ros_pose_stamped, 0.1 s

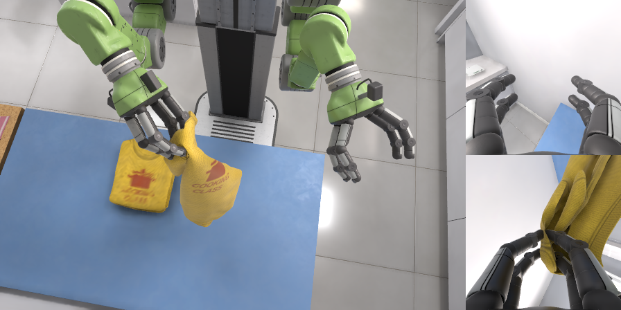R 512 -12 1411, 61 61 -50, -78 38 -49, 0, tips 19 -4 147, 18 8 148, -18 6 146, -18 -7 148. L 474 347 1391, 80 51 -30, 54 -84 1, 90, tips 18 53 147, 18 -53 147, -18 -53 147, -18 53 146. Base. Camera 689 124 2000, -30 -6 -95, -17 99 -1
right_pose: {position: {x: 0.5116, y: -0.0125, z: 1.4107}, orientation: {x: -0.556, y: 0.665, z: 0.044, w: 0.498}}
right_gripper: {position: 0.0000}
right_thumb: {thumb_x: 0.0188, thumb_y: -0.0042, thumb_z: 0.1466}
right_index: {index_x: 0.0184, index_y: 0.0080, index_z: 0.1475}
right_middle: {middle_x: -0.0184, middle_y: 0.0061, middle_z: 0.1462}
right_ring: {ring_x: -0.0184, ring_y: -0.0072, ring_z: 0.1480}
left_pose: {position: {x: 0.4739, y: 0.3465, z: 1.3910}, orientation: {x: -0.774, y: -0.228, z: -0.567, w: 0.163}}
left_gripper: {position: 0.0900}
left_thumb: {thumb_x: 0.0181, thumb_y: 0.0528, thumb_z: 0.1470}
left_index: {index_x: 0.0184, index_y: -0.0532, index_z: 0.1465}
left_middle: {middle_x: -0.0184, middle_y: -0.0531, middle_z: 0.1468}
left_ring: {ring_x: -0.0184, ring_y: 0.0533, ring_z: 0.1465}
base: {forward: 0.0000, left: 0.0000, turn_left: 0.000}

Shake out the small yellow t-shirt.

right_pose: {position: {x: 0.5171, y: -0.0176, z: 1.4086}, orientation: {x: -0.554, y: 0.682, z: 0.001, w: 0.478}}
right_gripper: {position: 0.0002}
right_thumb: {thumb_x: 0.0184, thumb_y: 0.0200, thumb_z: 0.1320}
right_index: {index_x: 0.0184, index_y: -0.0281, index_z: 0.1239}
right_middle: {middle_x: -0.0184, middle_y: -0.0279, middle_z: 0.1241}
right_ring: {ring_x: -0.0184, ring_y: 0.0293, ring_z: 0.1233}
left_pose: {position: {x: 0.4736, y: 0.3465, z: 1.3911}, orientation: {x: -0.774, y: -0.228, z: -0.567, w: 0.163}}
left_gripper: {position: 0.0904}
left_thumb: {thumb_x: 0.0181, thumb_y: 0.0536, thumb_z: 0.1471}
left_index: {index_x: 0.0184, index_y: -0.0533, index_z: 0.1464}
left_middle: {middle_x: -0.0184, middle_y: -0.0530, middle_z: 0.1468}
left_ring: {ring_x: -0.0184, ring_y: 0.0529, ring_z: 0.1465}
base: {forward: -0.0002, left: -0.0001, turn_left: 0.000}
